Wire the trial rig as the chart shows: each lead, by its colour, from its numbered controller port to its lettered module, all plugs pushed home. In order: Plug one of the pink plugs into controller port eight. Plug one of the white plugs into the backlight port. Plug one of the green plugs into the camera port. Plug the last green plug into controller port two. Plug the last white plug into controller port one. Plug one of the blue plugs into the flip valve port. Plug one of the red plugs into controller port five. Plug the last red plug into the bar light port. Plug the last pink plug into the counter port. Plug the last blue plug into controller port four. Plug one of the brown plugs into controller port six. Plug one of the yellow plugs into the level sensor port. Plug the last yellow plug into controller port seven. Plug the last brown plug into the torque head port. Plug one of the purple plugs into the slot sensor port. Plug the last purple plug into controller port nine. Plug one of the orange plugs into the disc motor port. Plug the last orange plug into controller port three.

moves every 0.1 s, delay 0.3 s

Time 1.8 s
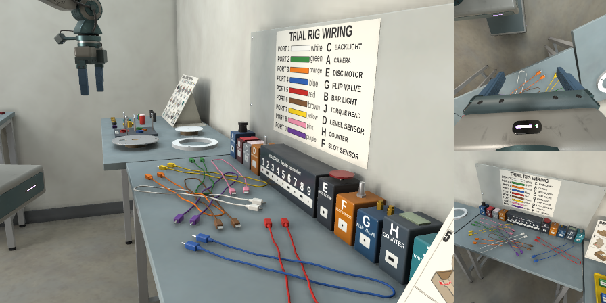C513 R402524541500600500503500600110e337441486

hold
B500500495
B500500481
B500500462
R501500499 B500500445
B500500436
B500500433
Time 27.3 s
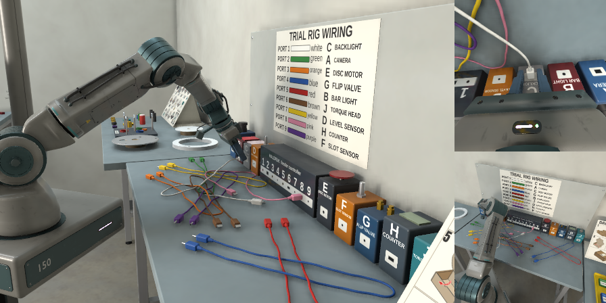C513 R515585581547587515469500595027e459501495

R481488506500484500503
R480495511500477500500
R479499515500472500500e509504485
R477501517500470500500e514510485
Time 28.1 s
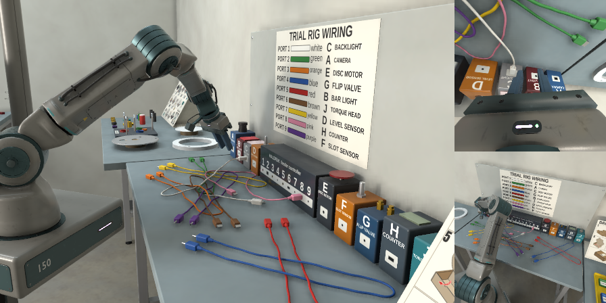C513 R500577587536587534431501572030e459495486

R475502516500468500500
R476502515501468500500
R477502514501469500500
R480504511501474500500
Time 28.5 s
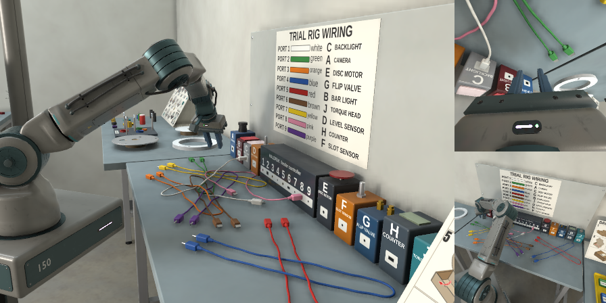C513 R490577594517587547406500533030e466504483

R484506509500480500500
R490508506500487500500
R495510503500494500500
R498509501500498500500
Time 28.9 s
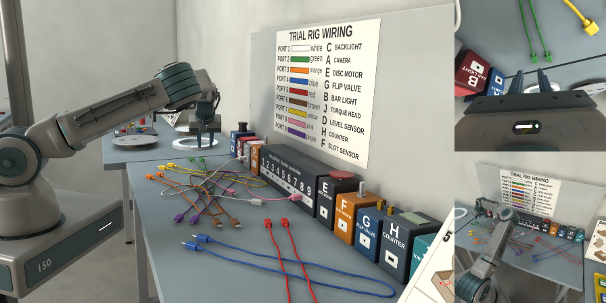C513 R481579600495587550400500491030e472515484

R499506500
hold
hold
hold
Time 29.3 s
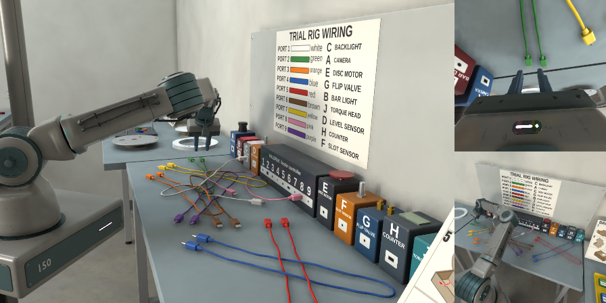C513 R478582601489587549402500479030e472520486

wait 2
R501509503e502509503
R502519505500501500500
R502522504
R500517502
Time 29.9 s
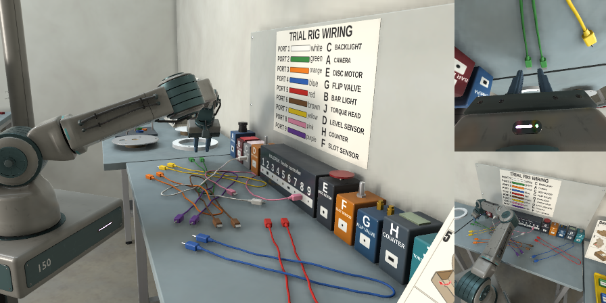C513 R478583601489587549402500479030e473520486

R500512500
R500508500
hold
R500500499
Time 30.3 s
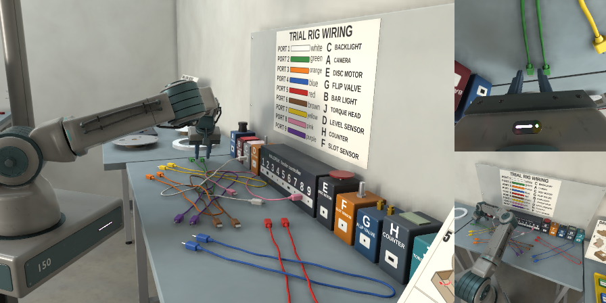C513 R478591603490587549402500480030e473525488

hold
R500500499500500500470
hold
R500500500
hold
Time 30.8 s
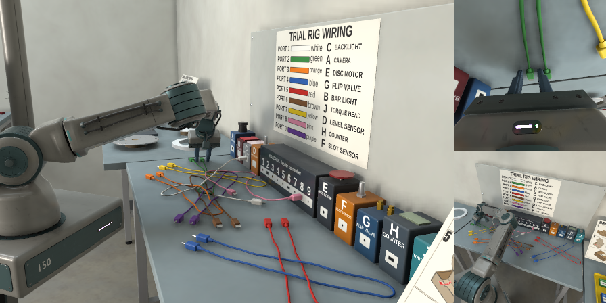C513 R478593603490587549402500480030e474526488

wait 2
R499492499
R498483499
R498472499500502500500
R498467501500504500500e495483498
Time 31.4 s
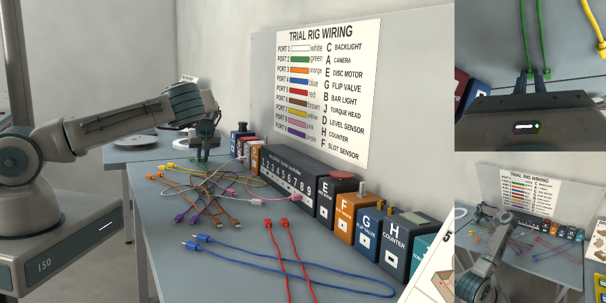C513 R478593603490587549402500480015e474526488

R500469503500510500500
R503478504500517500500
R506488507500524500500
R509497508500530500500
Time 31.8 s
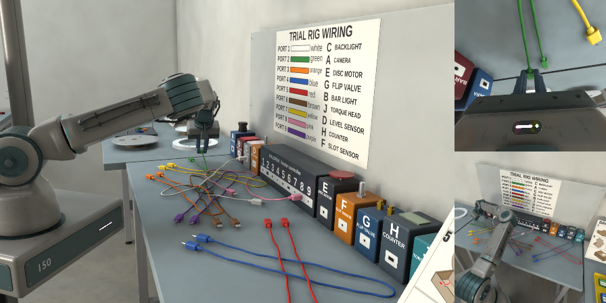C513 R478583603491587549402500483015e472520487

R511501509500533500500e479476520
R511501508500534500500e477480524
R512501508500535500500e475484528
R512501508500535500500e475489531
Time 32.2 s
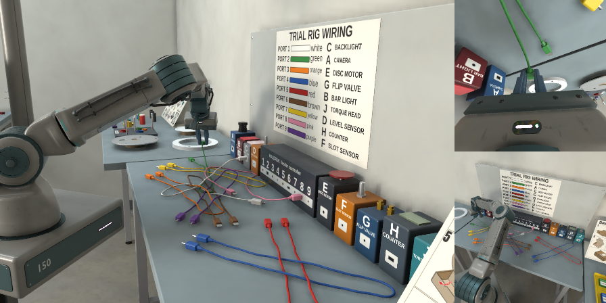C513 R480577605507587549401500515015e466509491

R511501508500535500500e476497533
R512502507499535500500e478505534
R513506507499532500500
R514510507500528500500
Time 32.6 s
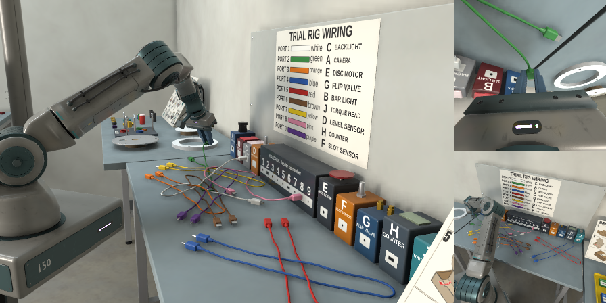C513 R485577609530587540420499560015e456502501

R514513507500521500500
R515514506500514500500
R514513505500508499500
R512509503
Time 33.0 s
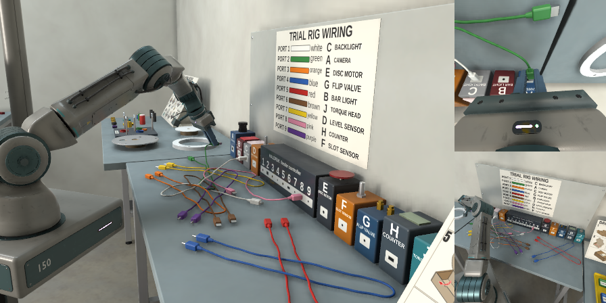C513 R491580612544587522456500590015e448507515

R508504502
R505501501
R502500501
hold
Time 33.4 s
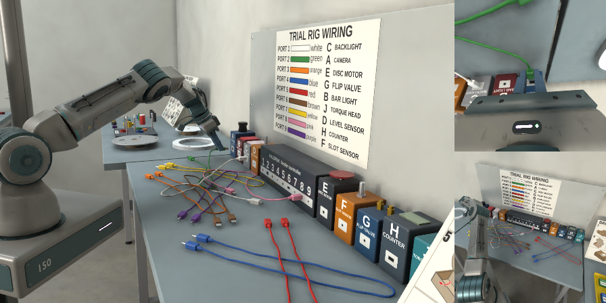C513 R496585614548587516469500595015e447514522

hold
hold
R500499500
hold
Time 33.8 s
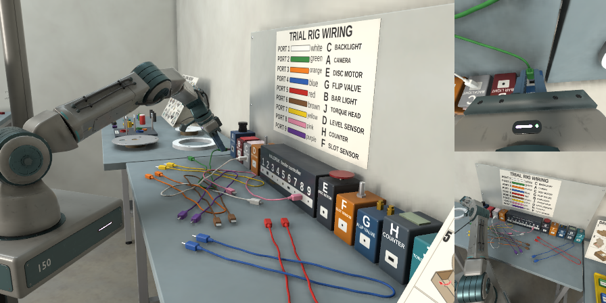C513 R498585615548586516468500595015e447516522

hold
hold
hold
hold
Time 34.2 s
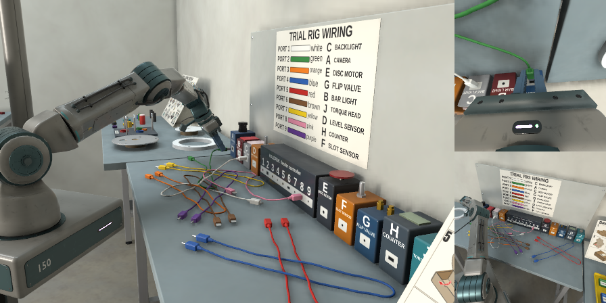C513 R498585615548586516468500595015e447516522

R504500501
R508500503500500501500
R508500503
R506501502
R504500502
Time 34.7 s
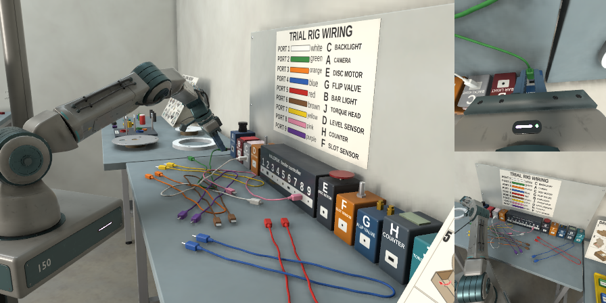C513 R498585615548586516468500595015e447516522

R505501502
R510501503
R514501504
R514501504
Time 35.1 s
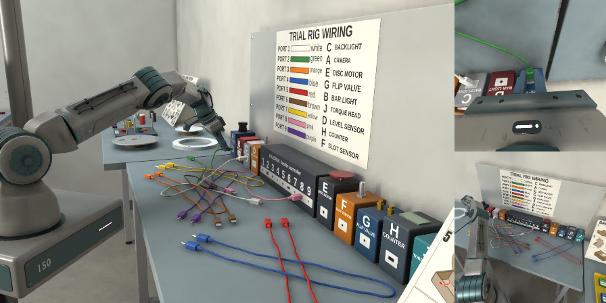C513 R501585616547587516468500595015e447519524

R513501505
R512501504
R512501504
R512501503
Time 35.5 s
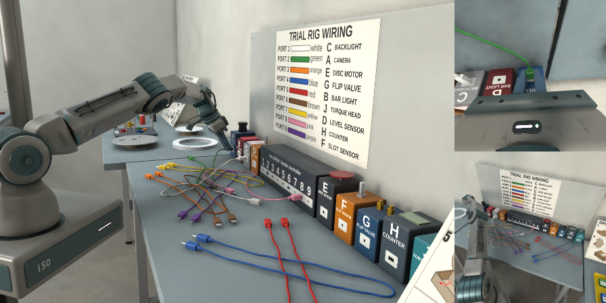C513 R503585617546588515469500595015e446523526

hold
R512501503502500497500
hold
hold
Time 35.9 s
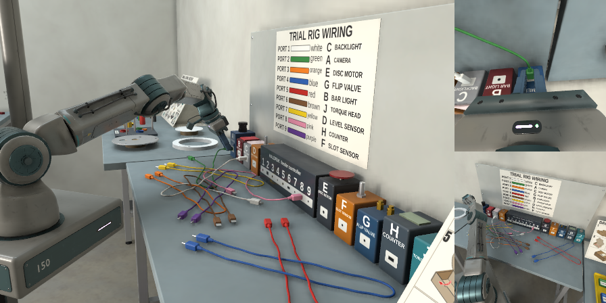C513 R503585617545588514469501595015e445525527

R507501502
R503501500502500498514
R502501499501500498512
R501501499
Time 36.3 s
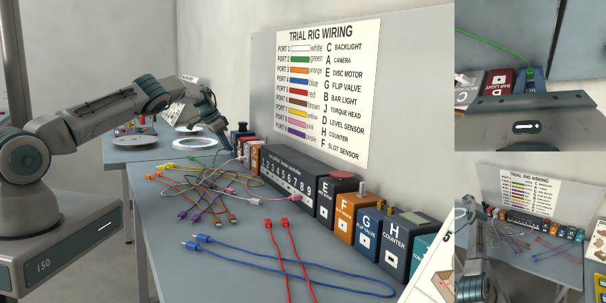C513 R503585617546588514469501595015e445524527

R498500501
R497498502501499500500
R496495500
R493490498
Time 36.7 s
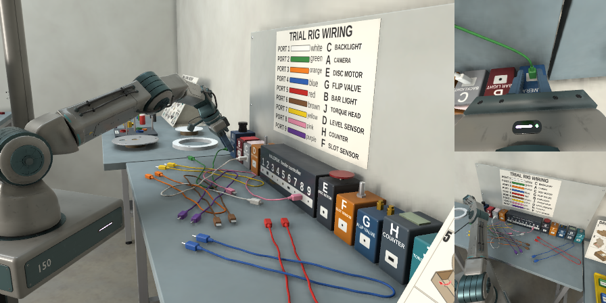C513 R505586616547587515469500595027e446522525

R489484496500498500500
R486482495500496500500
R485483495500491500500e506479483
R485488496500485500503
